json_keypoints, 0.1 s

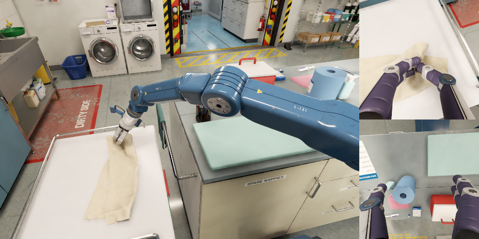R 547 -225 422, 0 0 -100, 0 100 0, 126, tips 0 -75 146, 12 74 147, -12 74 147. L 544 804 122, 16 53 -83, 93 -36 -5, 0, tips 0 3 145, 12 -5 148, -12 -14 145. Camera -136 678 676, 79 -15 -59, -21 -98 -3
{"right": {"points": [547.1, -225.3, 542.2, 546.7, -298.3, 422.2, 546.7, -152.2, 422.2], "thumb": [0.0, -74.9, 145.6], "index": [11.5, 73.6, 146.7], "middle": [-11.5, 73.6, 146.7]}, "left": {"points": [524.9, 739.8, 221.5, 553.4, 799.9, 121.2, 534.8, 807.1, 122.2], "thumb": [0.0, 3.0, 145.0], "index": [11.5, -5.3, 148.4], "middle": [-11.5, -14.2, 144.7]}}

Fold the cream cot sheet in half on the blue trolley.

{"right": {"points": [546.9, -225.2, 542.3, 546.7, -298.3, 422.3, 546.7, -152.2, 422.3]}, "left": {"points": [529.5, 733.3, 203.3, 561.5, 792.7, 103.5, 542.7, 800.9, 104.5], "thumb": [0.0, -3.8, 141.9], "index": [11.5, 5.7, 143.5], "middle": [-11.5, -14.2, 145.2]}}
